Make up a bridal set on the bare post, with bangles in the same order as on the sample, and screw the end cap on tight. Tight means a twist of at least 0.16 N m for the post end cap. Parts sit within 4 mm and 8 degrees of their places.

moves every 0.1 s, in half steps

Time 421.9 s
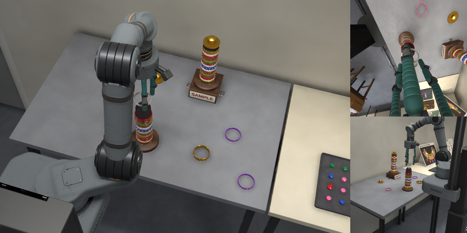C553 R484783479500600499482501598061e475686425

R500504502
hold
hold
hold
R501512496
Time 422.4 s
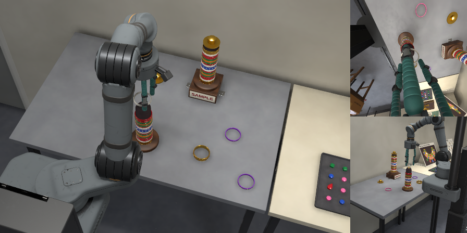C553 R484783479499600500482500598061e475686425

R501524492
R501534494
R501542496
R500546500
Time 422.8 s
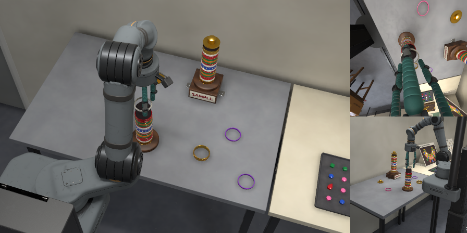C553 R484790477499600500482500598061e476687427

R500544500
R500534500
R500524500500500500515
R500514500
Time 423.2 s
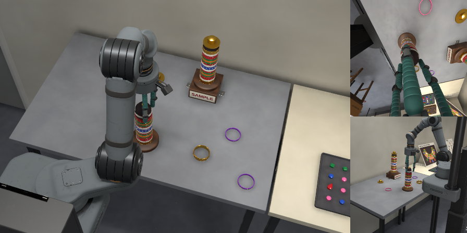C553 R484798477499600499482501598062e476689431

R500508500
hold
R500500500
hold
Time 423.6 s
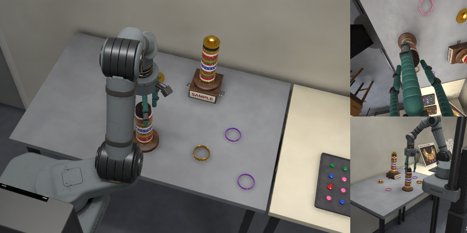C553 R484799478499600499482500598076e477689432

hold
hold
hold
R500480500
R500454500
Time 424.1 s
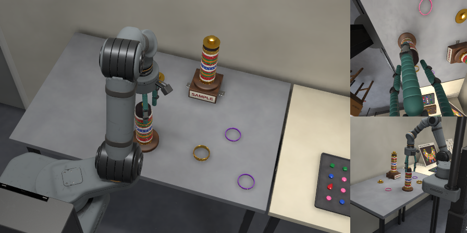C553 R484796478499600500482500598076e476688431

R504424499
R513408496
R536416489
R559442484
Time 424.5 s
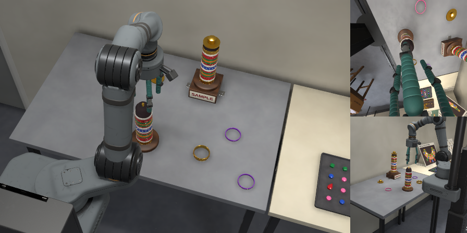C553 R489779476500600500482500598076e476685423

R584484477
R596522475e543514498
R596552475
R588566476
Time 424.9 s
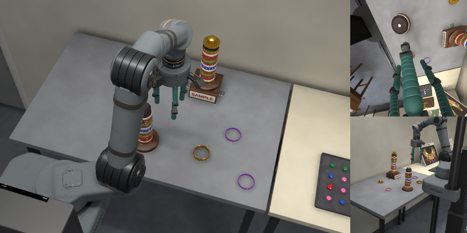C553 R509784471499600499482501598076e484688422

R580574479
R575580482
R569586481502500498500
R565592483
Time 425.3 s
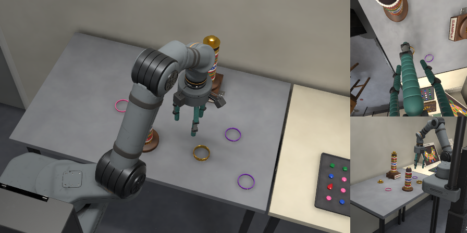C553 R524802467498600499481501598076e495694427

R557596486
R548598489
R536598491
R527592494
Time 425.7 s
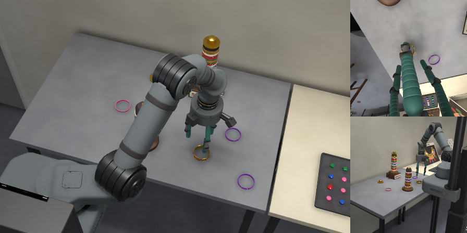C553 R534823464498600499481501598076e507705433

R514568498
R506544499
R500520500
hold
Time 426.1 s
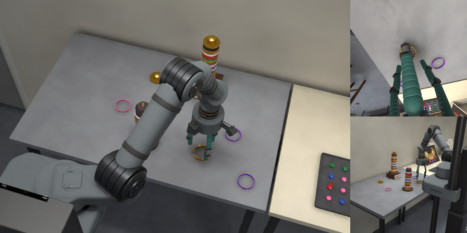C553 R535831464499600500482500598076e511711437

hold
hold
R498520500
R498538502
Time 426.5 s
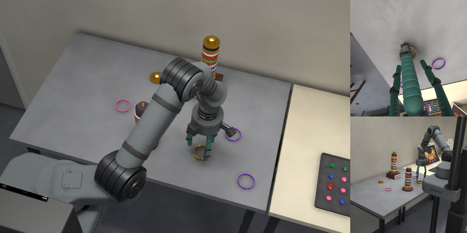C553 R535834464499600500482500598076e511712437

R500542502
R500536502500500498476
R500522500
R500510500
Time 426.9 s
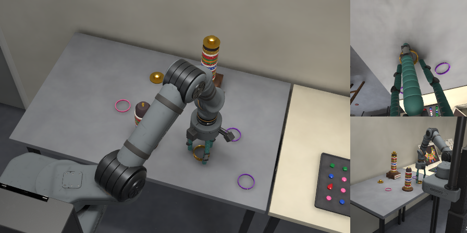C553 R535841464500600500482500598066e513717440

hold
hold
hold
R500480500500504500500
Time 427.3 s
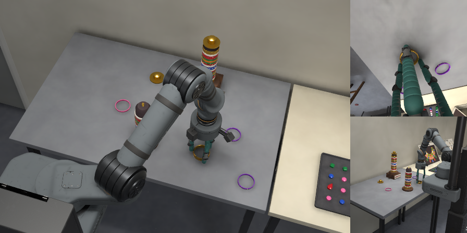C553 R535840464500600500482500598060e513717440

R498456500500508500491
R490428503500520500500
R481410503500532502500e464444467
R471402508500538502500
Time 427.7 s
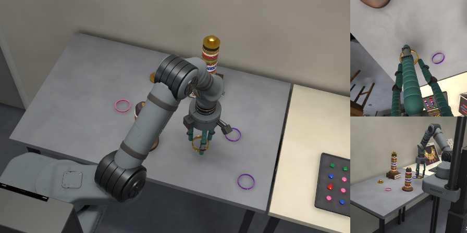C553 R532824465500600500500500600060e508708435

R460402511500538502500
R447408515498538502500
R439414518498538502500
R435418517498538502500
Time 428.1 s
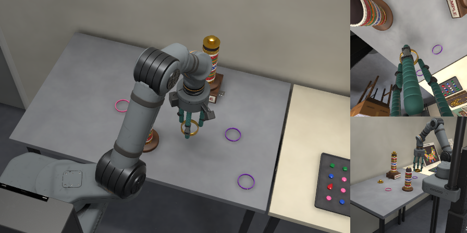C553 R521804468500600501528499596060e496696429

R431422519498538502500
R423428519498538502500
R418434523498538502500
R416440525500538502500
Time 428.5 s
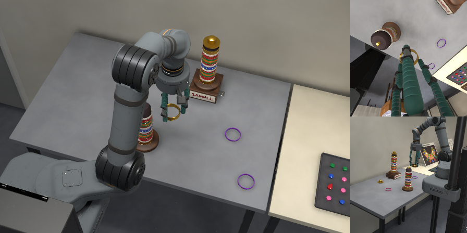C553 R505789473500600500554499584060e484688425

R412446524500538502500
R412458524498536502500
R418472523498532502500
R441494518500520502500
